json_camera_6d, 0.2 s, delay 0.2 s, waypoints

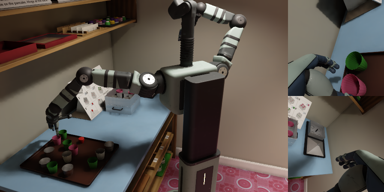R 255 -355 1593, 3 91 41, -41 -36 84, 81, tips 13 -10 103, 18 89 104, 3 90 105, -11 90 102. L -514 208 1445, 2 91 42, 53 34 -77, 58, tips 12 -4 105, 20 -74 106, 5 -75 105, -9 -34 55. Base. Camera 863, -3 -91 -42
{"right": {"position": [0.255, -0.355, 1.593], "rotation": [-0.913, 0.188, -0.362, -0.407, -0.361, 0.839], "gripper": 0.081, "thumb": [0.013, -0.010, 0.103], "index": [0.018, 0.089, 0.104], "middle": [0.003, 0.090, 0.105], "ring": [-0.011, 0.090, 0.102]}, "left": {"position": [-0.514, 0.208, 1.445], "rotation": [0.845, -0.237, 0.479, 0.534, 0.341, -0.774], "gripper": 0.058, "thumb": [0.012, -0.004, 0.105], "index": [0.020, -0.074, 0.106], "middle": [0.005, -0.075, 0.105], "ring": [-0.009, -0.034, 0.055]}, "base": [0.000, 0.000, 0.000]}

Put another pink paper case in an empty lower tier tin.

{"right": {"position": [0.256, -0.356, 1.594], "rotation": [-0.913, 0.191, -0.360, -0.407, -0.369, 0.835], "gripper": 0.081, "thumb": [0.013, -0.010, 0.103], "index": [0.018, 0.089, 0.104], "middle": [0.003, 0.090, 0.105], "ring": [-0.011, 0.090, 0.102]}, "left": {"position": [-0.516, 0.215, 1.447], "rotation": [0.844, -0.236, 0.482, 0.536, 0.342, -0.772], "gripper": 0.058, "thumb": [0.012, -0.004, 0.105], "index": [0.020, -0.074, 0.106], "middle": [0.005, -0.075, 0.105], "ring": [-0.009, -0.034, 0.055]}, "base": [0.000, 0.000, 0.000]}
